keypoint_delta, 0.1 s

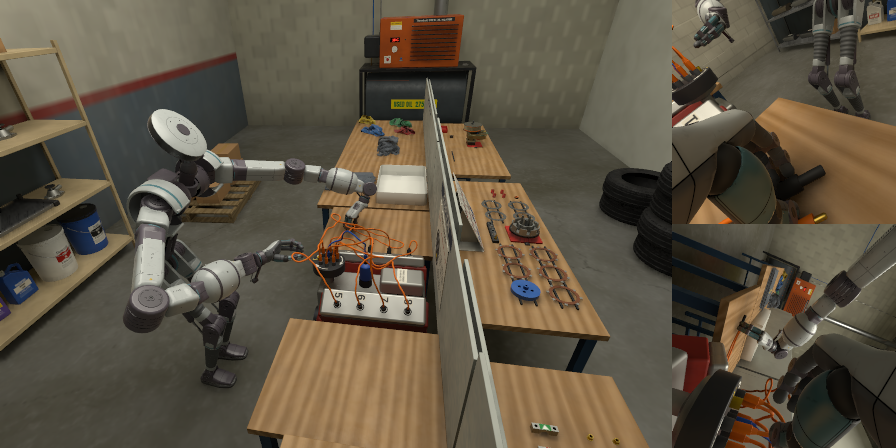R -207 948 1326, 98 17 6, -4 -14 99, 22, tips 21 37 153, 33 80 154, 9 79 154. L 46 1127 1812, -9 99 4, 62 3 79, 29, tips 22 -34 153, 34 -83 154, 9 -83 154. Base. Camera 1148, -2 52 85, 100 4 0

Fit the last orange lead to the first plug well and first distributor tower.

R501500500500499505500501496t500500500i500500500m500500500 L501502500494500496501500504t500496500i500504500m500504500
